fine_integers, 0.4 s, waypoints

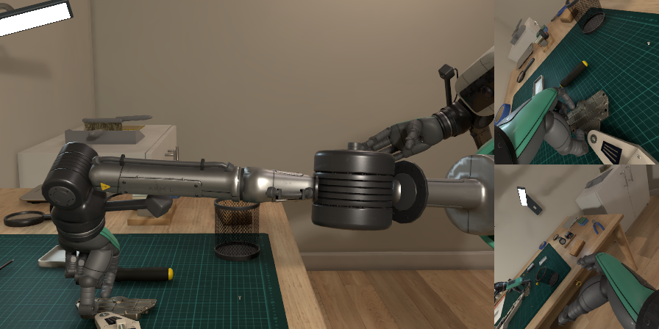R 467 51 912, 0 95 -32, 97 -8 -23, 96, tips 15 -12 123, 21 106 124, 4 106 125, -13 107 122, -28 104 102. L 557 658 746, -1 14 -99, -68 72 11, 27, tips 16 -18 107, 17 -75 108, 6 -45 63, -10 -42 56, -22 -41 51. Camera -75 1028 1080, 67 -72 -18, -73 -69 0
46695,5082,91223,-15781,-12247,-8862,9600,1495,-1203,12307,2110,10564,12424,395,10632,12533,-1254,10667,12163,-2814,10435,10223,55693,65781,74574,-11378,28791,2061,2717,1592,-1765,10706,1691,-7500,10796,619,-4464,6323,-982,-4224,5620,-2195,-4127,5115

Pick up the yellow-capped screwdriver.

46708,5063,91226,-15779,-12244,-8866,9600,1492,-1200,12307,2112,10562,12425,393,10631,12533,-1256,10666,12164,-2815,10434,10224,55741,65759,74768,-11370,28787,2056,2998,1551,-1518,10706,1594,-7842,10793,619,-4351,7325,-974,-4073,6392,-2101,-3927,5755
